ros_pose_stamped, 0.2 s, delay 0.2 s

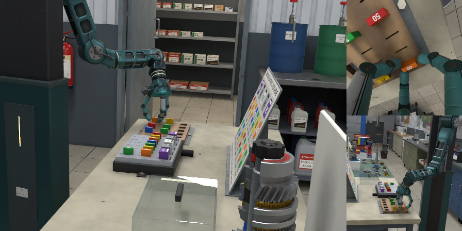R 303 -294 38, 0 0 -100, 75 66 0, 30, tips 0 -16 152, 32 19 152, -14 8 152. Base. Camera -1278 -896 480, 92 31 -25, 33 -94 5
pose: {position: {x: 0.3028, y: -0.2942, z: 0.0384}, orientation: {x: -0.410, y: -0.912, z: 0.001, w: 0.000}}
gripper: {position: 0.0299}
thumb: {thumb_x: 0.0000, thumb_y: -0.0163, thumb_z: 0.1521}
index: {index_x: 0.0322, index_y: 0.0186, index_z: 0.1519}
middle: {middle_x: -0.0142, middle_y: 0.0082, middle_z: 0.1524}
base: {forward: 0.0000, left: 0.0000, turn_left: 0.000}

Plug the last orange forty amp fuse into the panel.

pose: {position: {x: 0.3026, y: -0.2943, z: 0.0375}, orientation: {x: -0.411, y: -0.912, z: 0.001, w: 0.000}}
gripper: {position: 0.0220}
thumb: {thumb_x: 0.0000, thumb_y: -0.0122, thumb_z: 0.1522}
index: {index_x: 0.0292, index_y: 0.0166, index_z: 0.1519}
middle: {middle_x: -0.0102, middle_y: 0.0062, middle_z: 0.1523}
base: {forward: 0.0000, left: 0.0001, turn_left: 0.000}
